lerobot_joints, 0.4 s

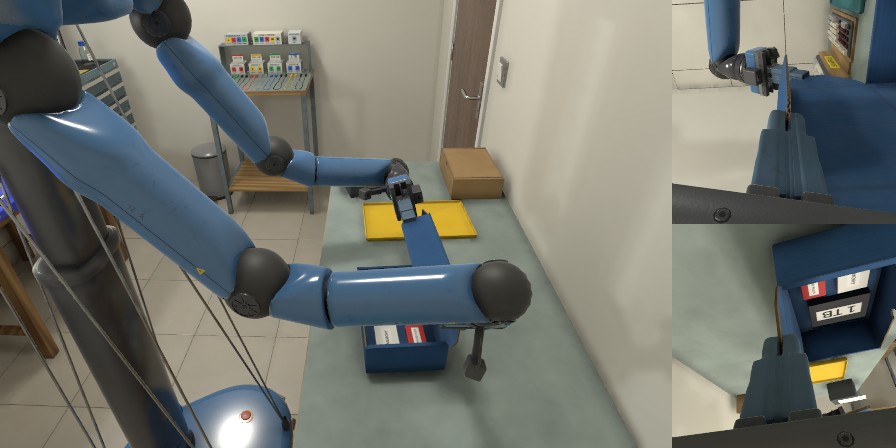R joints 9 35 66 36 -104 -90, 632 -172 186, 0 57 -82, -100 1 1, 2. L joints 12 25 57 88 -99 -23, 575 98 219, 6 -100 0, 23 2 -97, 2. Torso joints 816. Base. Camera 455 -711 745, -4 83 -55, 100 3 -3
{"right_j1.pos": 8.6, "right_j2.pos": 35.2, "right_j3.pos": 65.8, "right_j4.pos": 35.6, "right_j5.pos": -104.1, "right_j6.pos": -90.0, "right_grip.pos": 2, "left_j1.pos": 12.3, "left_j2.pos": 24.5, "left_j3.pos": 56.5, "left_j4.pos": 88.4, "left_j5.pos": -98.8, "left_j6.pos": -22.7, "left_grip.pos": 2, "t1.pos": 816.5, "forward.pos": 0.0, "left.pos": 0.0, "turn_left.pos": 0.0}

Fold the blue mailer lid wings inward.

{"right_j1.pos": 8.7, "right_j2.pos": 35.3, "right_j3.pos": 65.7, "right_j4.pos": 35.6, "right_j5.pos": -104.3, "right_j6.pos": -89.9, "right_grip.pos": 0, "left_j1.pos": 12.4, "left_j2.pos": 24.7, "left_j3.pos": 56.1, "left_j4.pos": 88.6, "left_j5.pos": -98.9, "left_j6.pos": -23.3, "left_grip.pos": 64, "t1.pos": 816.5, "forward.pos": 0.1, "left.pos": 0.0, "turn_left.pos": 0.0}
